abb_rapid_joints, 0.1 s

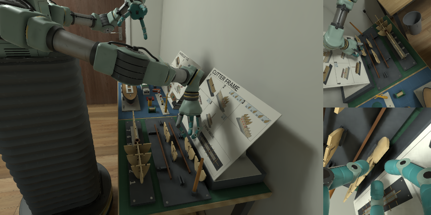R joints 74 35 -91 57 101 -101 66, 595 -392 902, -5 -29 -96, 99 -16 -1, 24, tips 0 -20 146, 17 10 147, -17 10 147. L joints 75 31 -45 92 -91 101 -164, 478 29 1272, -23 -83 -50, -96 28 -3, 142, tips 0 82 147, 71 -41 147, -71 -41 147. Torso joints 475. Base. Camera 249 -878 1367, 34 79 -51, 93 -36 7
T_ROB_R: MoveAbsJ [73.8,34.8,-91.2,56.9,101.0,-100.5,65.9], vmax, fine, tool0;
T_ROB_R: g_MoveTo 23.8;
T_ROB_R: Set_thumb [0.0,-20.1,146.3];
T_ROB_R: Set_index [17.0,9.7,146.8];
T_ROB_R: Set_middle [-17.4,10.0,146.7];
T_ROB_L: MoveAbsJ [74.8,30.8,-45.1,92.0,-91.1,101.0,-164.5], vmax, fine, tool0;
T_ROB_L: g_MoveTo 142.1;
T_ROB_L: Set_thumb [0.0,82.0,146.6];
T_ROB_L: Set_index [71.1,-41.0,146.5];
T_ROB_L: Set_middle [-71.1,-41.0,146.5];
Set_torso [474.7];
Set_base [0.0,0.0,0.0];

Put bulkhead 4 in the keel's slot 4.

T_ROB_R: MoveAbsJ [72.3,33.9,-90.9,54.7,99.5,-98.5,64.2], vmax, fine, tool0;
T_ROB_R: g_MoveTo 24.1;
T_ROB_R: Set_thumb [0.0,-20.2,146.3];
T_ROB_R: Set_index [17.3,9.8,146.9];
T_ROB_R: Set_middle [-16.8,9.7,146.9];
